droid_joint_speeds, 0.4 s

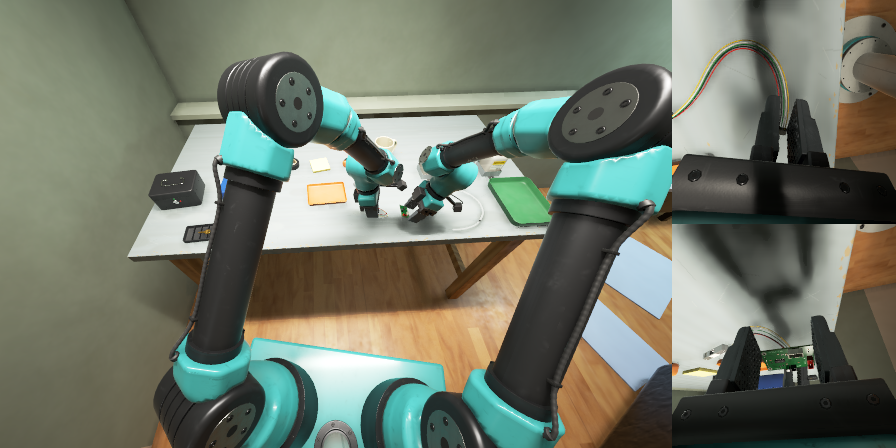R joints -4 40 104 8 39 -100, 584 -177 72, -6 42 -91, -99 -14 0, 49. L joints -27 49 102 -5 35 117, 569 -47 70, -8 -26 -96, -99 9 6, 12. Camera 43 10 692, 59 8 -80, 13 -99 0

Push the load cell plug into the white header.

[-0.21, 0.06, 0.08, 0.03, -0.16, 0.17, 0.58, 0.36, -0.13, -0.08, 1.69, 0.11, -1.58, 0.90]
